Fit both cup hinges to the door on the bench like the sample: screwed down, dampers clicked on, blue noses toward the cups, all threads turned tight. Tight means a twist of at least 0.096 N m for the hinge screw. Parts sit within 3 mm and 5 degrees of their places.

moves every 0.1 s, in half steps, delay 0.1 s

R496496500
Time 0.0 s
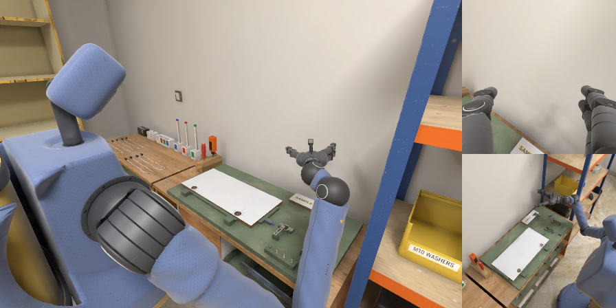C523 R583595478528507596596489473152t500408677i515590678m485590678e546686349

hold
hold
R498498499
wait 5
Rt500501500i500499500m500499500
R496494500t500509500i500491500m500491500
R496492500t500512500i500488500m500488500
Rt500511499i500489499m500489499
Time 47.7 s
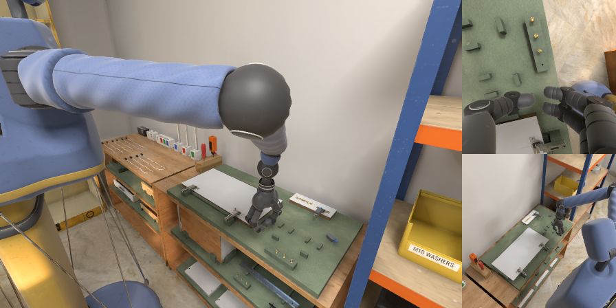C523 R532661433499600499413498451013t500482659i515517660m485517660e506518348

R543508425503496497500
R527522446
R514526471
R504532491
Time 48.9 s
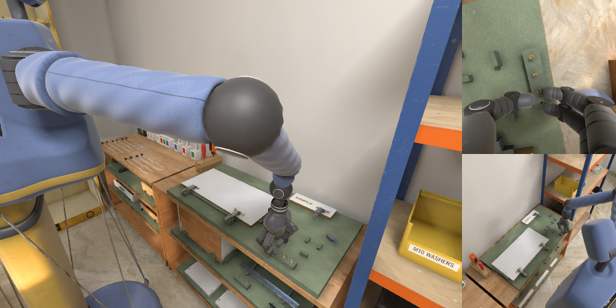C523 R540671418500600500414500449013t500482659i515517660m485517660e501522338

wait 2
R498508499
R498520499
R498524499
R499518502
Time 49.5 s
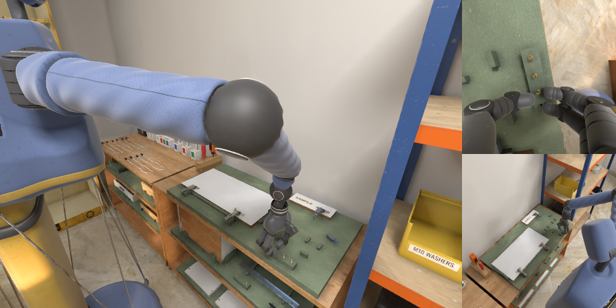C523 R540673418500600500414500449013t500482659i515517660m485517660e501523339

R497510501
hold
Rt500505500i500496500m500496500
Rt500506500i500495500
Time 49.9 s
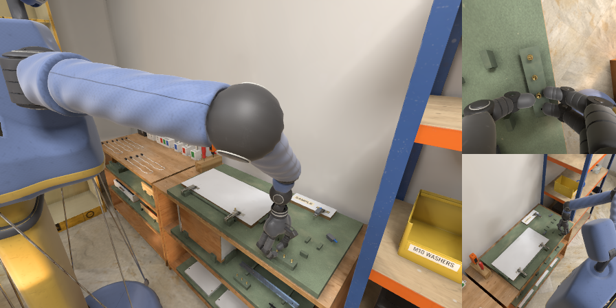C523 R540676418500600500414500449012t500482658i515517660m485517660e502524340

Rm500496500
Rt500504500i500495500m500496500
Rt500498500i500500501m500496500
Ri500501500m500496500
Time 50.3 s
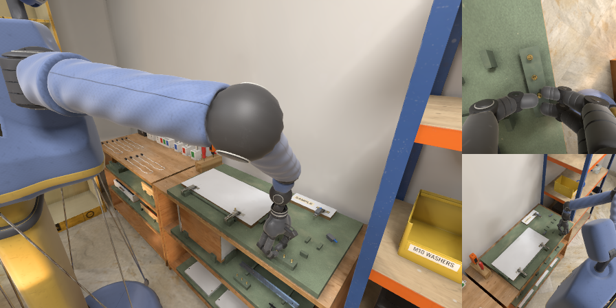C523 R540676418500600500414500449002t500488658i515512660m485513660e502524340

Rm500496500
Rt500501500i500499500m500501500
R497498501
hold
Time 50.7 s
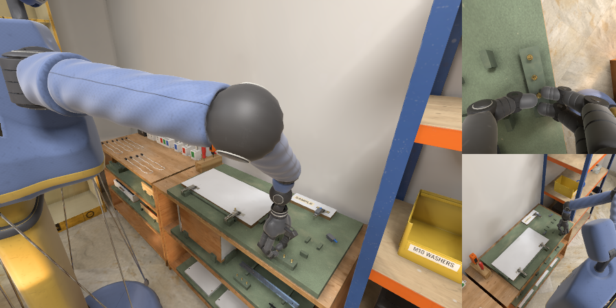C523 R540676418500600500414500449002t500486658i515512659m485508659e502524340

Rm500501500
hold
hold
R497496501
R497492503
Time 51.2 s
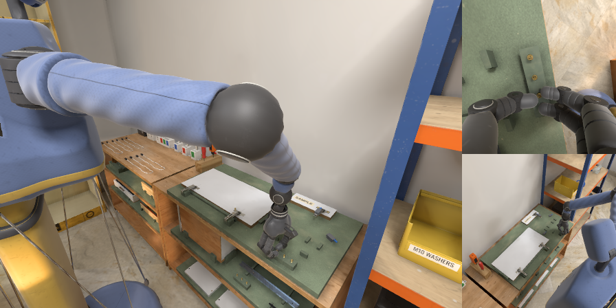C523 R540676418500600500414500449002t500487658i515512659m485510659e502524340

R497486503
R497478503
R497462503e497482492
R491448507e496478489
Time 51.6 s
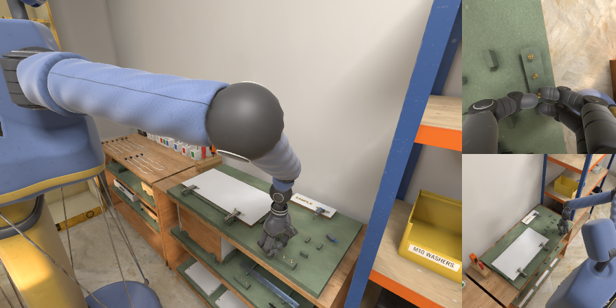C523 R540674418500600500414500449002t500487658i515512660m485510659e501523339

R472448529e503480503
R451460553499504502500
R440472574497506501500
R430482581497506501500
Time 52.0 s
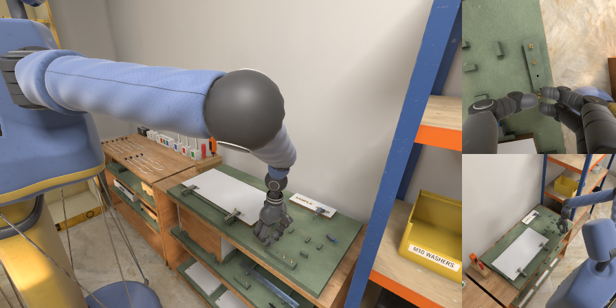C523 R535665424500600501413500450002t500487658i515512660m485510659e502519339

R426488586497506501500e528504557
R424492585499506502500e528506566
R424494585499506502500e527508568
R424496585499506502500e527510575
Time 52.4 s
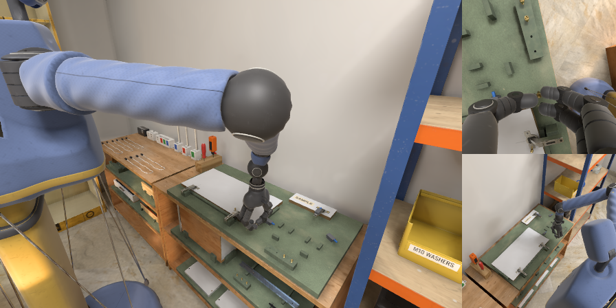C523 R521662441500600499411499454002t500487658i515512660m485510659e507520351

R426496586497506501500
R427496584497506503500
R425498583
R425496583499504502500e518514584
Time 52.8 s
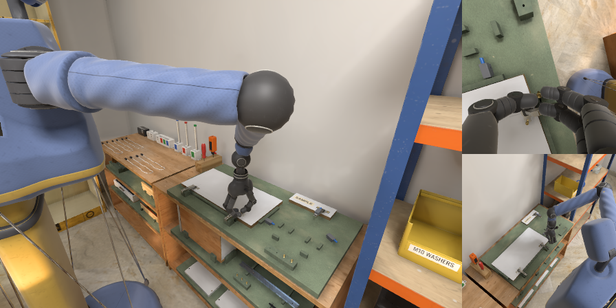C523 R506662459499600497409498458002t500487658i515512660m485510659e513522369

R427496584499506502500e516512590
R427496584499506502500e512516594
R426496586499506502500e508520599
R424498585499506502500e504518602
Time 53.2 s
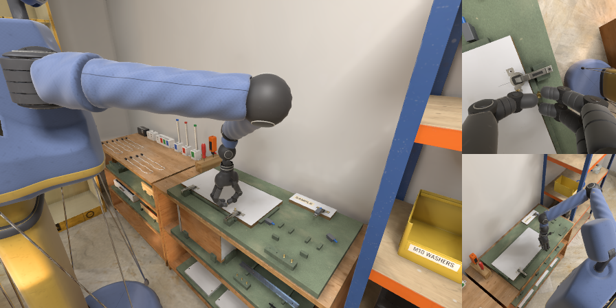C523 R491662477497600496408496461002t500487658i515512660m485510659e517525389

R426498586500506500500
R427496584498506499500
R425498583497506501500
R425498583499506502500e486520603
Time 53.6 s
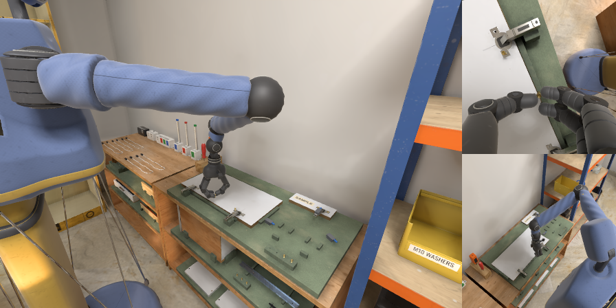C523 R476662495497600495406496466002t500487658i515512660m485510659e517529412

R427498584499506502500e483514606
R427496584
R427496584498504499500
R426496586498504499500
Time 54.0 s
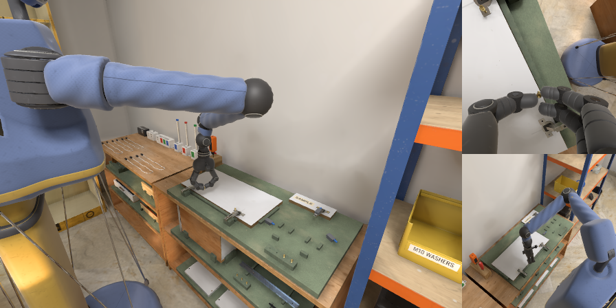C523 R460662513496600494405494470002t500487658i515512660m485510659e514532434

R426500586
R429504580499502502500e462518593
R438506569e463504586
R454508556e470478574
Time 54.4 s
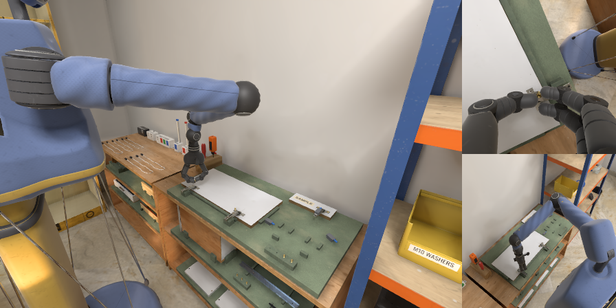C523 R446662531495600493404494472002t500487658i515512660m485510659e507536456

R473518538e478486551
R490524524
R499530513
R502528510500500500500
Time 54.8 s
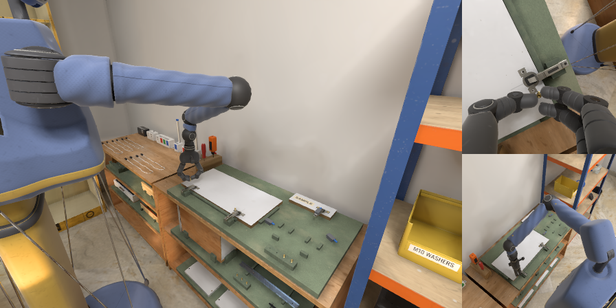C523 R439666540495600492404493472002t500487658i515512660m485510659e501534469

R499518506
hold
hold
hold
